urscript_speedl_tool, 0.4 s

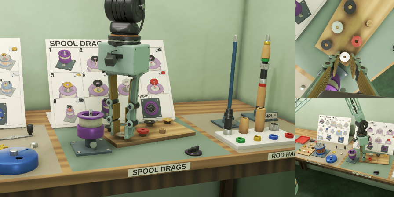R -59 345 1068, 0 100 0, 84 0 -54, 35. Camera 1170, 1 23 97, 100 -4 0

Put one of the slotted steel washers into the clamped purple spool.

speedl(in_tool([-0.002, 0.000, -0.053, 0.00, 0.00, -0.23]), a=5)
rq_move(216)
